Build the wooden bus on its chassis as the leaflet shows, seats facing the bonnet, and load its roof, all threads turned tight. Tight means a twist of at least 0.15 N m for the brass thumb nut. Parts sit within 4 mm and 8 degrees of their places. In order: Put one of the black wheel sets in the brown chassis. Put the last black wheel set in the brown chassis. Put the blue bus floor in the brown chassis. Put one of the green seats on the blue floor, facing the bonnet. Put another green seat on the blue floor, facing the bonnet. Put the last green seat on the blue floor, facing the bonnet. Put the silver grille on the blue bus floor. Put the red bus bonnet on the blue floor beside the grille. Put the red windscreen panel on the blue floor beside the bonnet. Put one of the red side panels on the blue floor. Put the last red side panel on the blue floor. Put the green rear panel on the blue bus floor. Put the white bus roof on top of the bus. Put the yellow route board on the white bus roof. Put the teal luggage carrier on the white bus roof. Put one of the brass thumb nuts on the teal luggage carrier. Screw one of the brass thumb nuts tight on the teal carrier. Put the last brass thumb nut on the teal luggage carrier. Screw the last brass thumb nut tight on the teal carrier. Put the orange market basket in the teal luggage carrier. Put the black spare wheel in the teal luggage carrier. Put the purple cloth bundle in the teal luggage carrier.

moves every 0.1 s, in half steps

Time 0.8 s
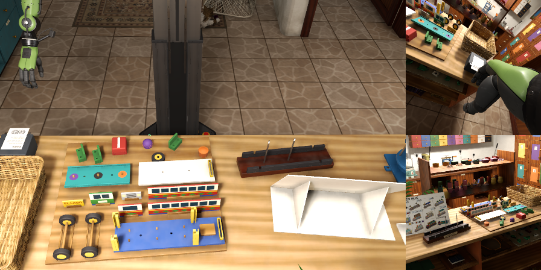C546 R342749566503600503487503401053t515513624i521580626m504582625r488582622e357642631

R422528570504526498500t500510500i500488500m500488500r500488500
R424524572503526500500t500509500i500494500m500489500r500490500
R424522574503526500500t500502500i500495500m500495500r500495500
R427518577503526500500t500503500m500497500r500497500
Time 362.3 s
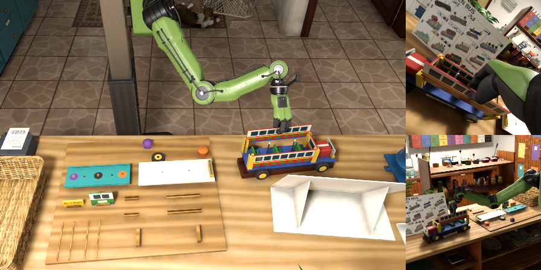C546 R586751507499600499513499401000t515538624i524553625m506554625r490543555e515732533

R500548500e499544502
R500548500e500544500
R500540500e501542498
R500526500e504534498
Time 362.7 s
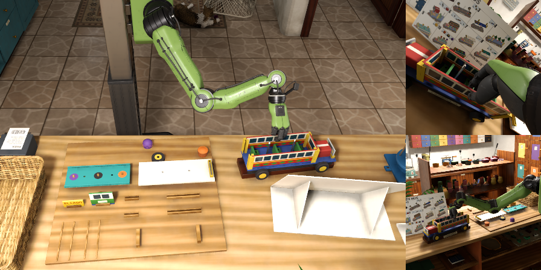C546 R586761507499600499513499401001t514538624i524553625m506554625r490543555e515742533

hold
hold
hold
hold
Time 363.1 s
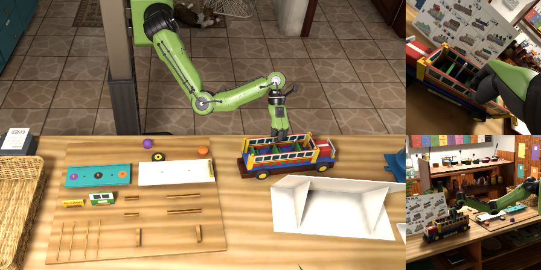C546 R586762507499600499513499401000t514537624i524552625m506553625r490543555e515744533

hold
Rt501507498i499497499m500497498
Rt500501500i500499500m500499500
Rt500499500i500501500m500501500
Rt500497500i500503500m500503500
Rt500496500i500505500m500504500
R500500500t500494500i500508500m500507500r500499502
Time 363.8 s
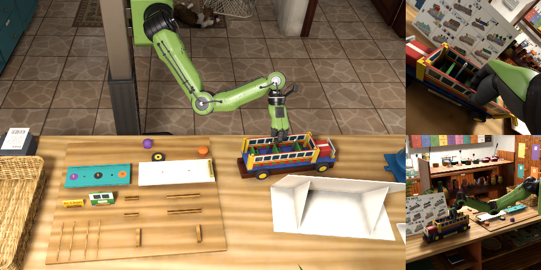C546 R586762507499600499513499401009t514533624i524557625m506557625r490543555e515744533

Rt501496500r500499505
Rt501499500r500499505
Ri500502500r500499505
Rr500499505
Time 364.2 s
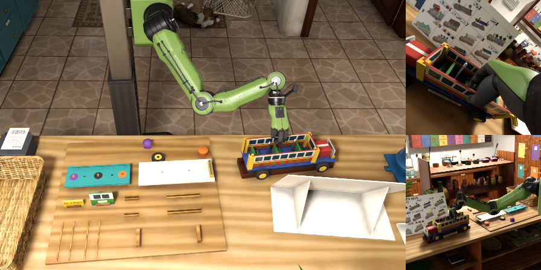C546 R586762507499600499513499401016t515531624i524562625m506562625r490541562e515744533

Rr500499505
hold
hold
R500496500
